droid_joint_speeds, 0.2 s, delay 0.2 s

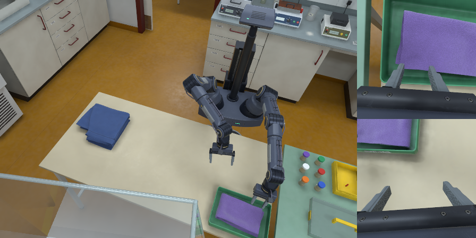R joints 0 48 33 81 -52 56 48, 586 -35 151, 28 14 -95, 2 -99 -14, 110. L joints -5 73 -24 27 10 64 -12, 757 197 82, 29 -10 -95, -14 -99 6, 50. Torso joints 494. Base. Camera 1356 -182 1410, -63 -10 -77, -21 98 5

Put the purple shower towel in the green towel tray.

[0.05, -0.12, 0.00, 0.13, 0.02, 0.01, -0.01, 0.00, -0.10, -0.21, -0.03, 0.29, -0.04, -0.06, 0.00, 0.18, 0.000, 0.000, 0.000, 0.00]
